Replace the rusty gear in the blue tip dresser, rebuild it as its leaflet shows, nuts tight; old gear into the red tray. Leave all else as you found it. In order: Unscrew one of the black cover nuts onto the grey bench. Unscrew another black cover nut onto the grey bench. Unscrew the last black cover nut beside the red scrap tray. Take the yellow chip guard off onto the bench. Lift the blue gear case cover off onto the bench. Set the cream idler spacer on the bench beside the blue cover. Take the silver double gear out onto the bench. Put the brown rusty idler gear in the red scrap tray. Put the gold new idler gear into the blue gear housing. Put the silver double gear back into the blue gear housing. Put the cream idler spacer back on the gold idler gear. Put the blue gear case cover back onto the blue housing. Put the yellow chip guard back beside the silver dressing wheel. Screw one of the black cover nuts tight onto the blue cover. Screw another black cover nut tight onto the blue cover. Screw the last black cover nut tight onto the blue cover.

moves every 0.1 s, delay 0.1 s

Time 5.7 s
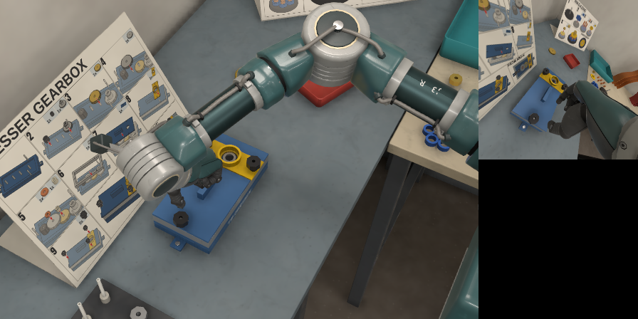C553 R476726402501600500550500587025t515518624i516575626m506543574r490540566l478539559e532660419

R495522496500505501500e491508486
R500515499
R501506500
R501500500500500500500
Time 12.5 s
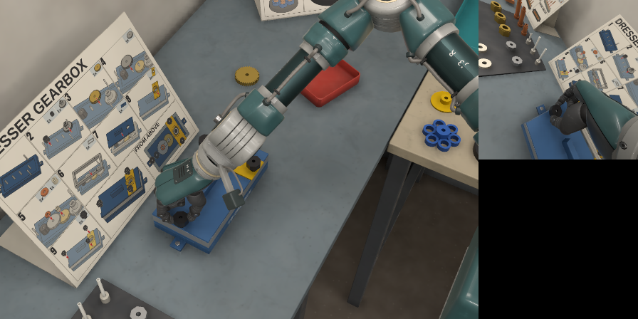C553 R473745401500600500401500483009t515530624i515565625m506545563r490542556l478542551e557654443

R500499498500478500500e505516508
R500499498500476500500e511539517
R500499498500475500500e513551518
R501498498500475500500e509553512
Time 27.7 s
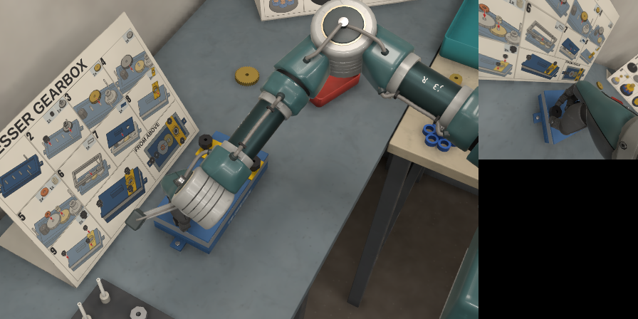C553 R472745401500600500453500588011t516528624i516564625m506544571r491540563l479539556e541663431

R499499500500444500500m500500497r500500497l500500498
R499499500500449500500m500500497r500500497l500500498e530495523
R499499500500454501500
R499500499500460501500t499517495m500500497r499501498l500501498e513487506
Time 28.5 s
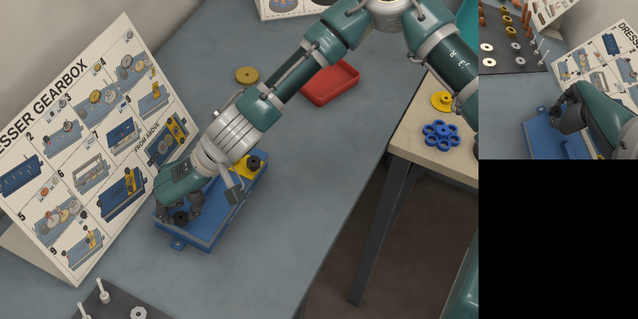C553 R473745401500600500403500477011t516528624i516564625m506544564r490541558l479541552e557654443

R499499499500476500500e511540516
R500499499499472500500r500501499
R500499500499470500500
R500499499499469500500
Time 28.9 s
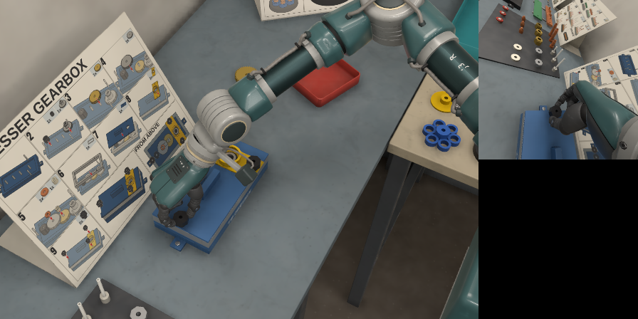C553 R472745401500600500417500444012t516528624i516564625m506545563r490542557l478542551e560666448

R500499499500464500500
R500499499500456500500e478527485
R500499499499450499500
R500499499499446499500e459513466
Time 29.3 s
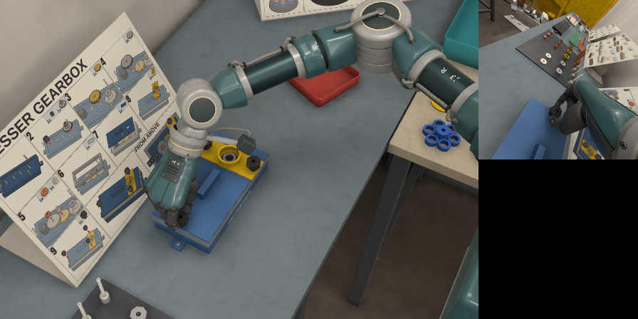C553 R472745401500600501458501409011t516528624i516565625m506545563r490542556l478542551e556679446

R500499498499444500500
R501499498500443500500
R501500498500443499500e454500444
R501500497501443499500
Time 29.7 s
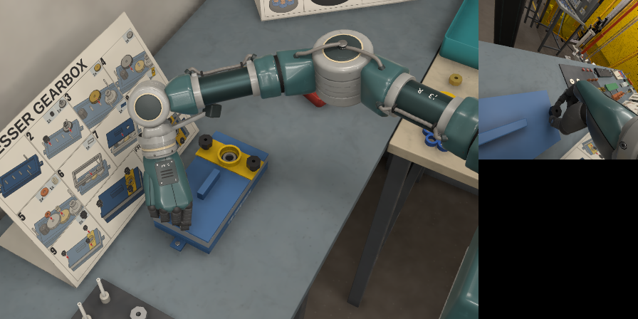C553 R472745401499600500537500407011t516529624i516565625m506545563r490542556l478542551e539683430

R501499497501453499500
R502499497501475499500
hold
R502499498t497516495i502484495r500501499
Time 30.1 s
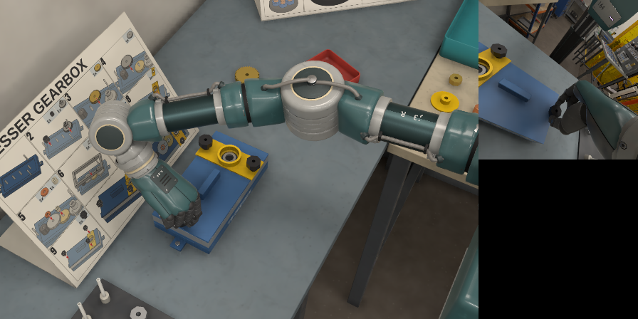C553 R472745401499600500585500447011t517529624i516565625m506545563r490542556l478542551e528682414

hold
R501499497500501499500t499509498i501491498
R501499497500502499500t501501500i500499500r500499500
R501499497500507500500t501499500i500501500
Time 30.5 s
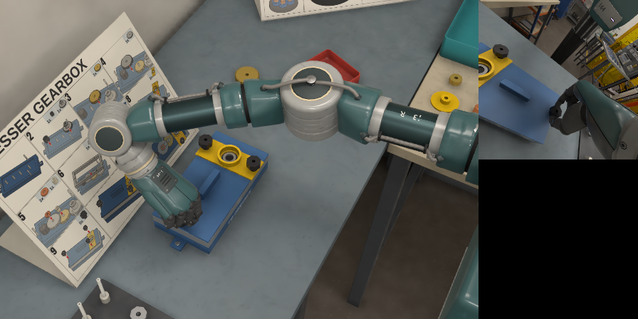C553 R472745401500600500585500447011t516528624i516565625m506545563r490543556l478542551e528682413

R501500498500515500500t500499500i500502500
R501500499500527500500t500499500i500502500e511501520
R501500499500541500500t500498500i500502500
R501499500500551500500t500495500i500505500m500499504r500500503l500499501
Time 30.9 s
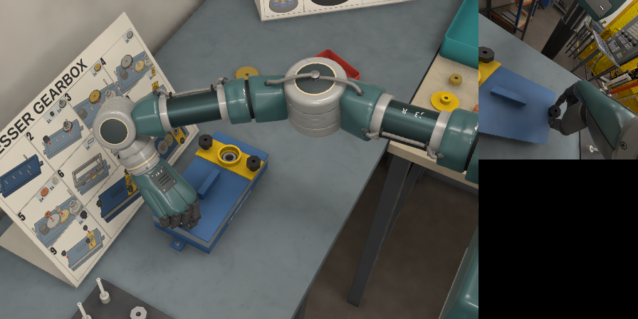C553 R472745401500600500571500430016t516525625i516567625m506545563r490542556l478542551e530683418

R501499500500555500500t500494499m500499506r500499503l500499503e538500547
R501498500500555500500t499496500m500500506r500499507l500499503
R501498499500555500500t499499500m500500506l501498506e543492539
R500499499500553501500t499501500i499501500m500500505
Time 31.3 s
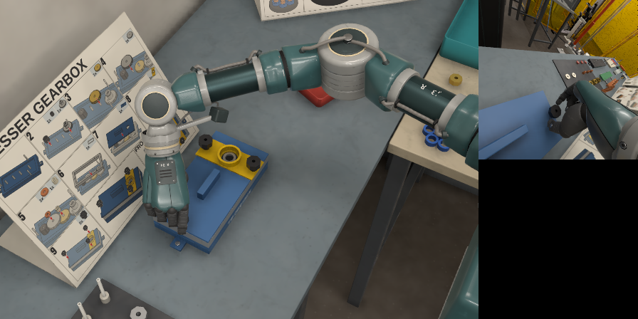C553 R472745401501600501502501400023t516520624i516572625m506544568r490541560l478541554e546682438

R500499499500549501500m500500504r500500502e531480523
R500500499500544501500r500500502l500500502
R500500499500537501500e511469506
R500500498499529501500m500500501r500500502
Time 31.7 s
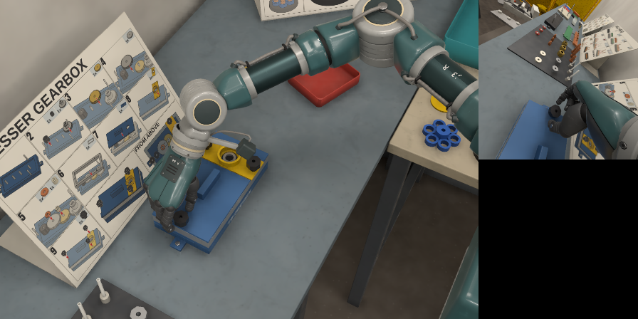C553 R472745401501600501435501424023t515520624i515573625m506544573r490541564l479539559e559674448

R500499498500525500500e498468495
R500500499500524500500
R500499499500524500500e493473490
R501500499500525500500e496486494
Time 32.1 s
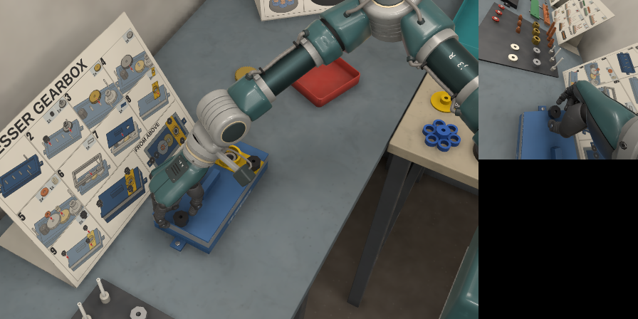C553 R472745401500600500411500455023t515521624i515573625m506544574r490541566l479539559e559660446

R501499499500526500500
R501500499500526500500
R500499499500526500500
R500499499500535501500
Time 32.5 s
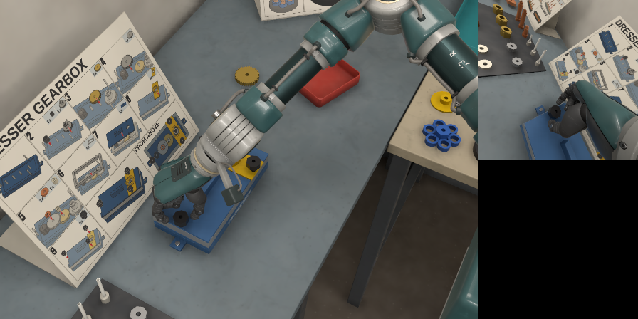C553 R472745401501600499401501489023t515521624i515573625m506544574r490541566l479539559e558656444

R500499499501547501500e480510488
R501500498501553500500e470506478
R501500497500555500500
R501500498500555500500e466509470
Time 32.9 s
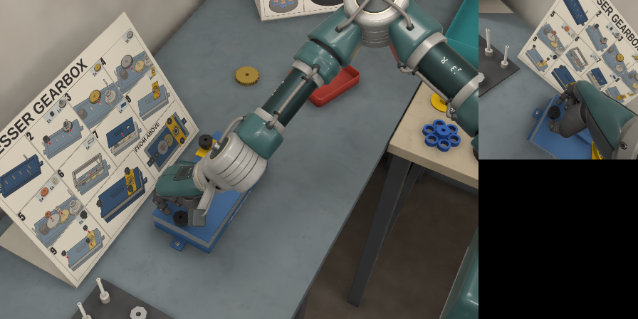C553 R472745402500600500413500550023t515521624i515573625m506544574r490541566l479539559e550660440

R502500499500555499500
R502500498500555499500e469514467
R502501498500556499500
R502500497500555499500e475519468
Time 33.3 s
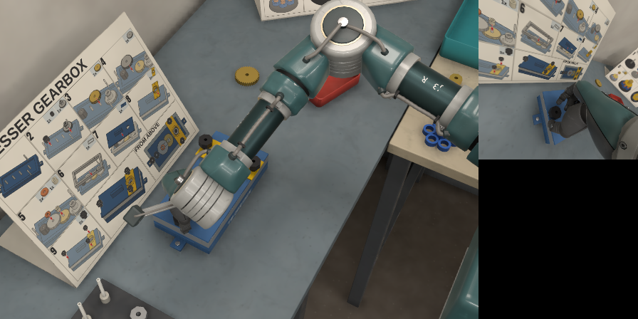C553 R472745402499600500476500597023t515521624i515573625m506544574r490541566l479539559e537665427

R502501497499553498500
R502500497500537499500
R502500498500515499500
hold
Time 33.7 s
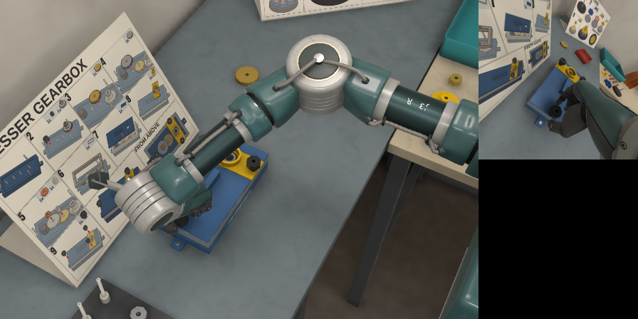C553 R472745401500600500546500589023t515521624i515573625m506544574r490541566l479539559e529672417

R501499500500500500500
Rt500501500i500498500
Rt500505500i500495500
Ri500495500
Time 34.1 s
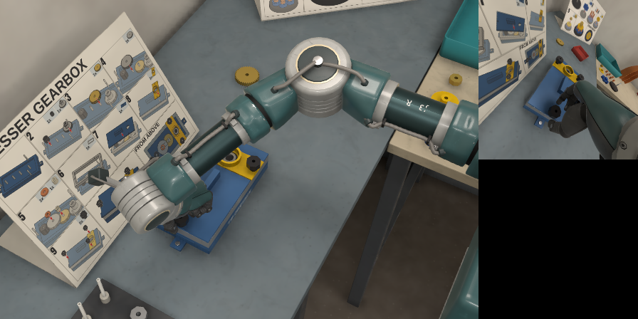C553 R473745401500600500548500588023t515521624i515573625m506544574r490541566l479539559e529673417

R501500499500499500500t500504500i500494500
Rt500504500i500494500
R500499499500497500500t500504500i500494500
R500499499500495500500t500499500i501494500
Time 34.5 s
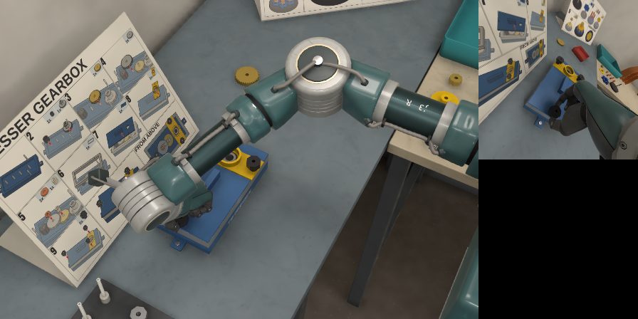C553 R473745401500600500548500588014t515526624i515566626m506544574r490541566l479539559e529673417

R501500499500490500500t500503499i501495499
R500500499500483500500t500508498i501491497m500500498r500500498l500500498e504493506
R500499499500469501500t501514497i502488496m500500497r500500497l501500497
R500499499500455501500i502488496m500500497e515482521
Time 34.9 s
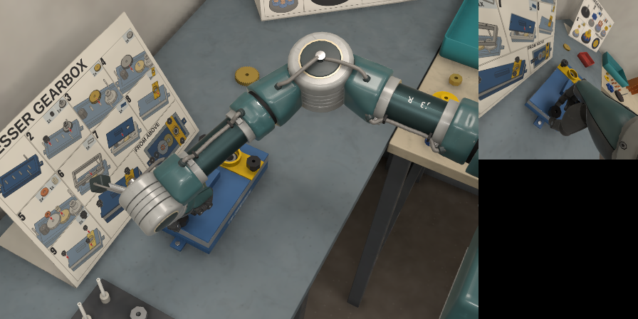C553 R473745402500600500533500594013t516526624i515564626m506544574r490541566l479539559e531671419

R500499499501447501500t501513497i502487496m500500497r500500497l501501497
R499499499501445500500m500500497r499500497
R499499499500446500500m500500497l500500498e529488531
R499499499500446500500m500500497r500500497l500500498e532487530
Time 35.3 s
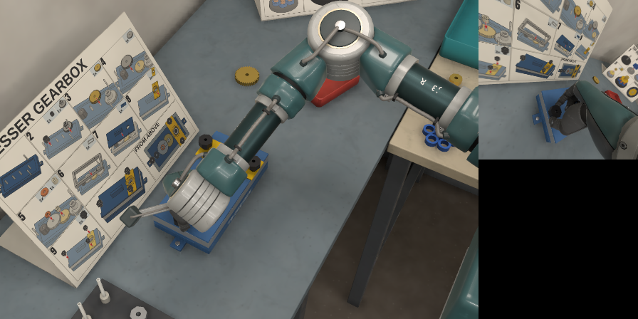C553 R473745402500600500462500592012t516527624i515564625m507544570r490541562l479540555e539664430

R499499499500445500500
R499499499500446500500m500500497r500501497l500501498e533495527
R499499499500451501500
R500499499500457501500m500500497r500501498l500501498e518491511
